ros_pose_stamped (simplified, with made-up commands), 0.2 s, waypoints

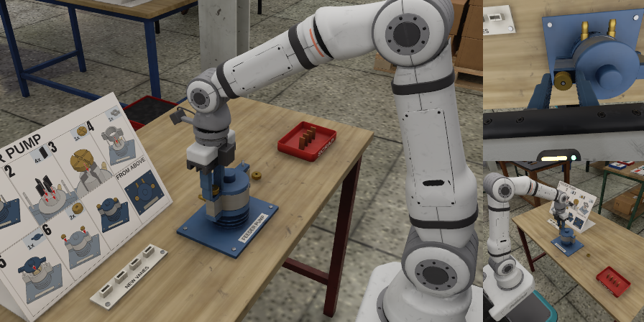R 513 -3 135, 0 0 -100, -8 -100 0, 33. Camera 113 694 725, 36 -76 -55, -90 -44 0
pose: {position: {x: 0.5130, y: -0.0031, z: 0.1345}, orientation: {x: -0.999, y: 0.038, z: 0.000, w: 0.002}}
gripper: {position: 0.0332}

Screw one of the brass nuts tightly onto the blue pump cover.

pose: {position: {x: 0.5123, y: -0.0037, z: 0.1353}, orientation: {x: -0.999, y: 0.039, z: 0.000, w: 0.002}}
gripper: {position: 0.0002}
